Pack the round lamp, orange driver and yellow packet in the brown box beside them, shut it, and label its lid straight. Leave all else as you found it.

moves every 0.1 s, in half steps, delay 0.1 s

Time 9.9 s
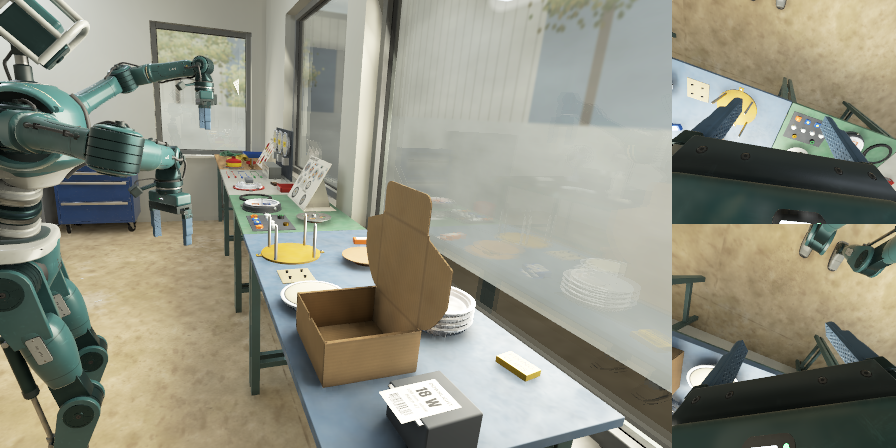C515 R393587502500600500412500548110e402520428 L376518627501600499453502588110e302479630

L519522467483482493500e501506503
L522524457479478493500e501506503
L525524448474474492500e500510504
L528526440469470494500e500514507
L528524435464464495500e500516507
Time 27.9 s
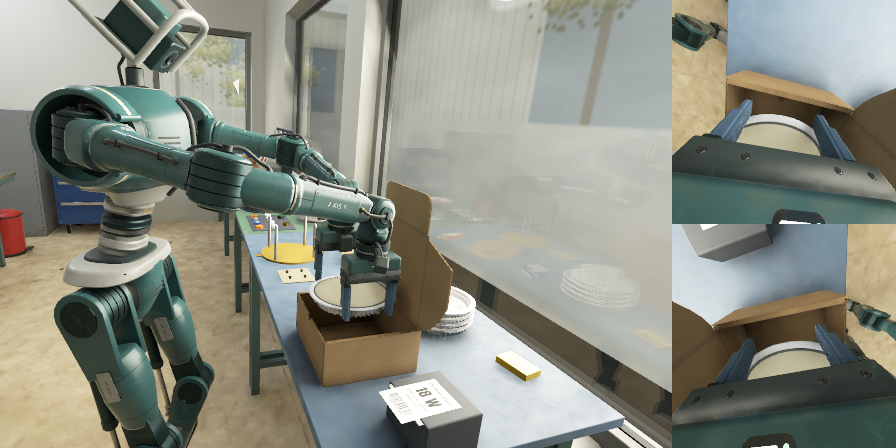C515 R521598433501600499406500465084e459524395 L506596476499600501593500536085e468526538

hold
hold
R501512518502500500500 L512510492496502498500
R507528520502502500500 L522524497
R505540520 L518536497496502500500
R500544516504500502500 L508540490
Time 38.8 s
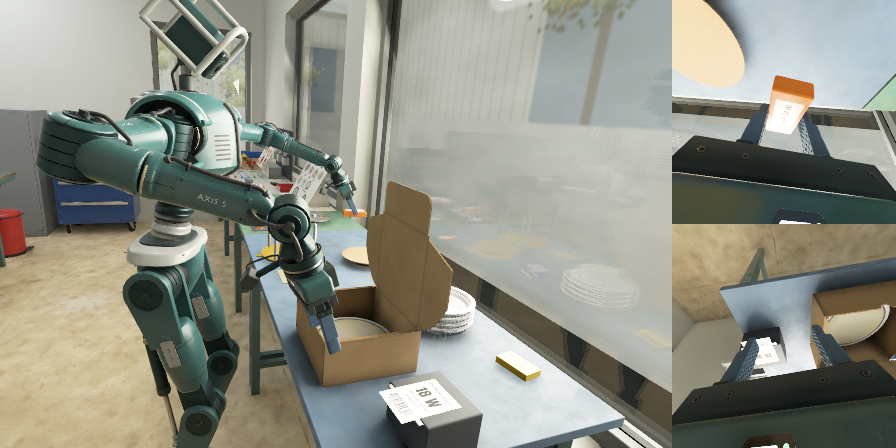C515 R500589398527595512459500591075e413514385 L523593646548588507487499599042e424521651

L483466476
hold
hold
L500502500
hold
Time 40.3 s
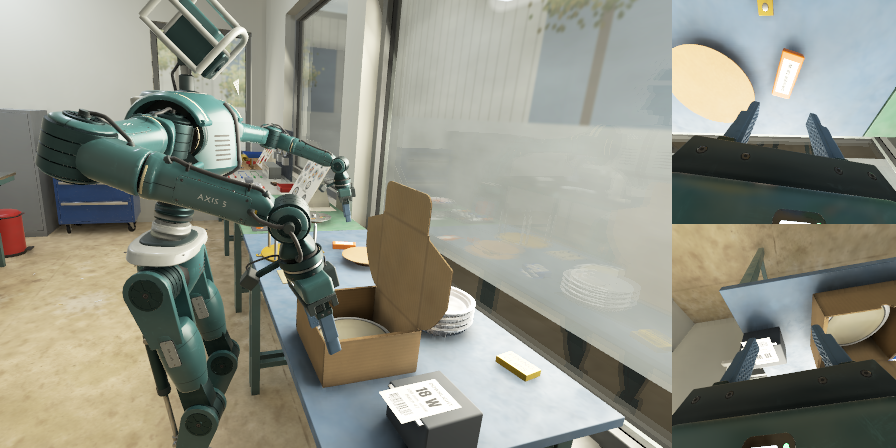C515 R500589398527595512458500591075e413515385 L515598638521598503490499599066e434524647

L490580497499502524500e551532464
L496570497e532528474
L498544500500500502500
L498518500
hold
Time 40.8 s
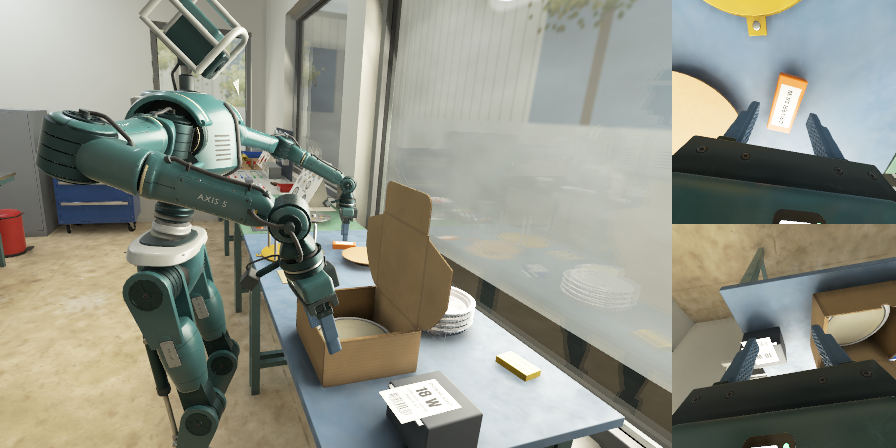C515 R500589397527595512458500591075e413514385 L513618637500600500492500600066e445532639

hold
L502516502500504500490
L504532503500508500500
L502540500
L500536500
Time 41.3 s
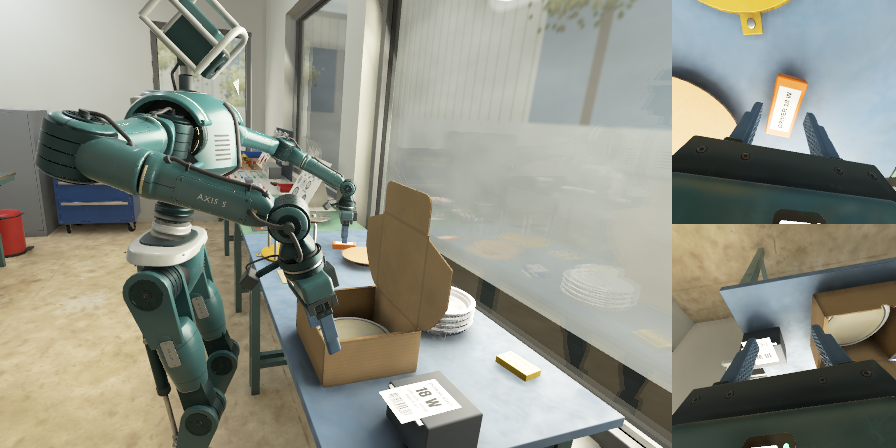C515 R500589397527595512458500591075e413514385 L513621637500600500494500600058e446534638

L498524500
hold
hold
L500500502500502500481
hold
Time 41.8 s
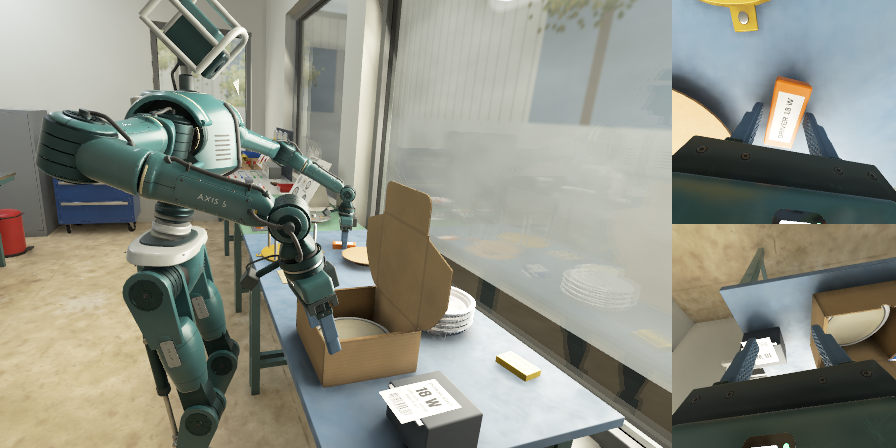C515 R500589398527595512458500591075e413514385 L513628637500600500495500600056e447537636

L500500500
hold
hold
hold
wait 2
L500468500
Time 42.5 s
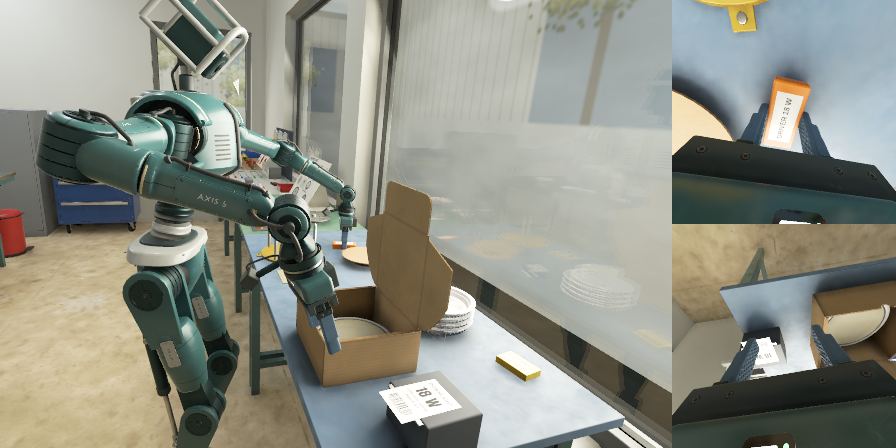C515 R500589398527595512458500591075e413514385 L513628637500600500496500600041e447537636

L498432498
L491406489
L479400475e469446534
L467402461
L456410450
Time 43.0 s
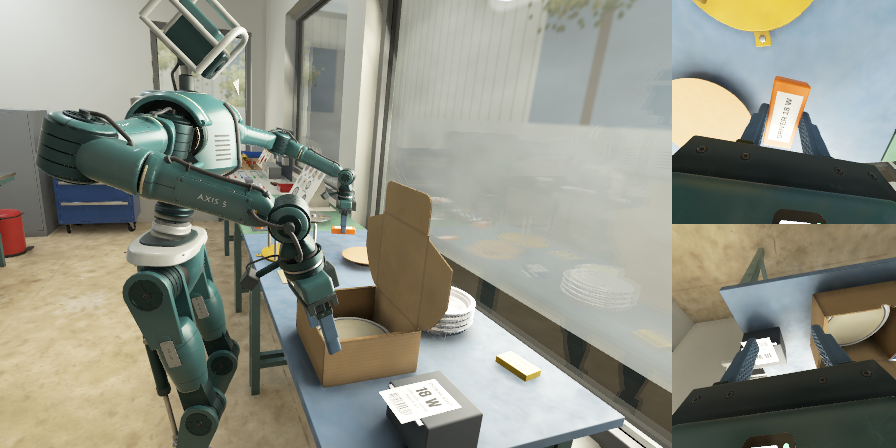C515 R500589398527595512458500591075e413514385 L510608634501600500496500600041e441528642

L453414445
L453416445
L458426452
L469442462
L483468478
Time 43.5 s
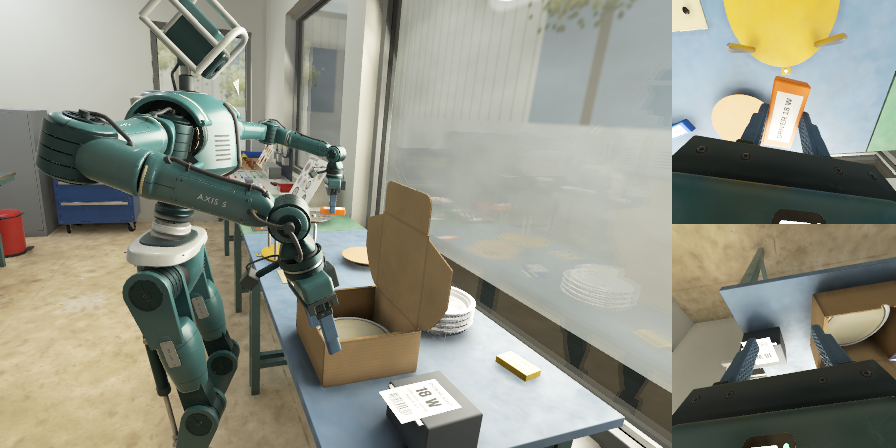C515 R500589398527595512458500591075e413515385 L499588621501600500496500600041e430519649

L493488491
hold
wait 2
B500499501
B499496504
B499493506
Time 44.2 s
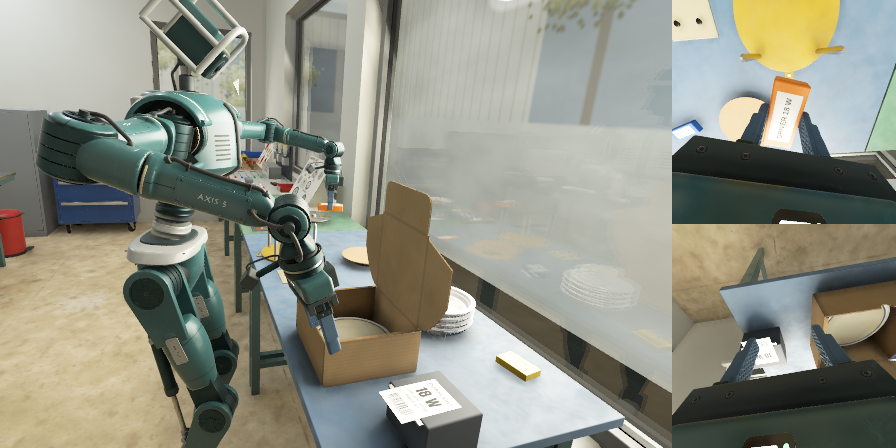C515 R500589398527595512458500591075e413515385 L497584618500600500496500600041e429518649

B498490509
B498487511
B497485514
B497482516
B497479519
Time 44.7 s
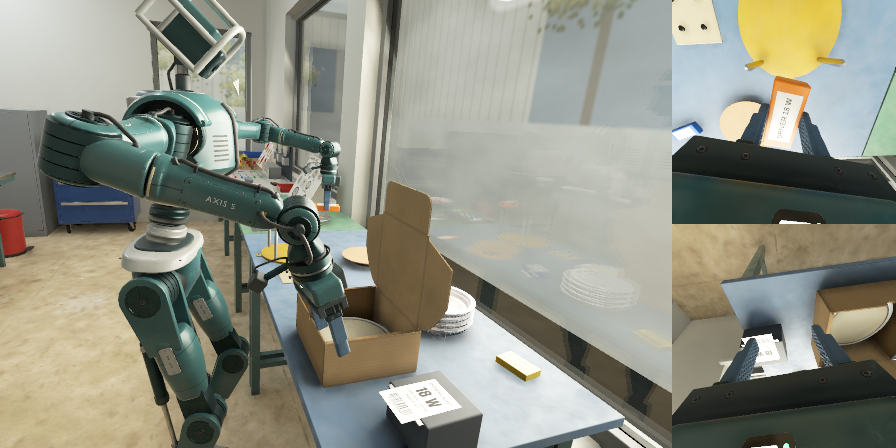C515 R504589396527595513455500589075e418515380 L492584616500600500493500600041e424518645

B496477521
B496475523
B496472525
B496470527
B495468529
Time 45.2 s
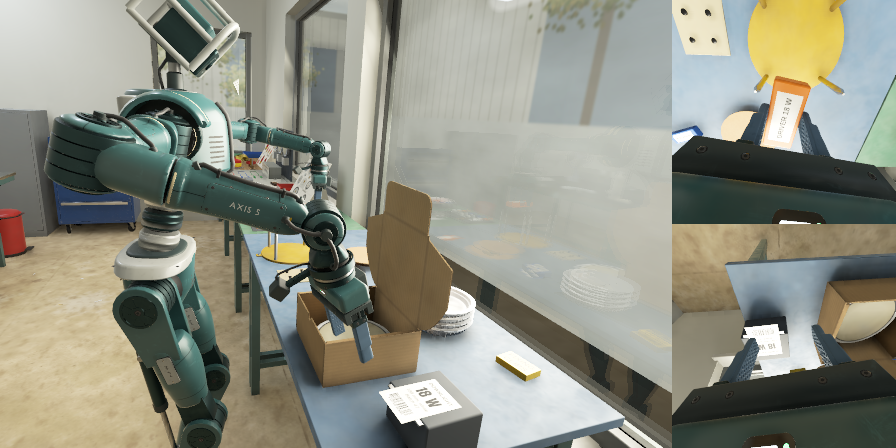C515 R512589392526595515448500586075e428515370 L484584611500600500485500599041e413518634

B494467531
L500500500 B494465532
B495464533
B495462534
B494461536
